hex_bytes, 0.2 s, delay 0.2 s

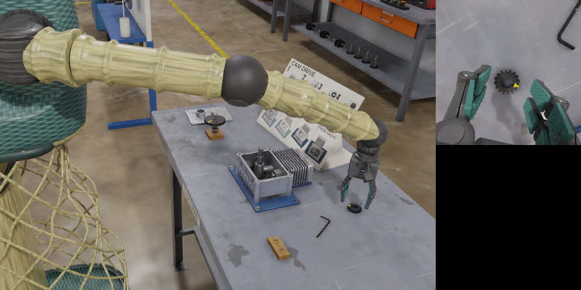R 453 843 1097, -1 100 0, -90 -1 43, 60. Base. Camera 1757, 1 52 86, 100 -3 0

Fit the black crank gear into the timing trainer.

80080080080080080075C800800800
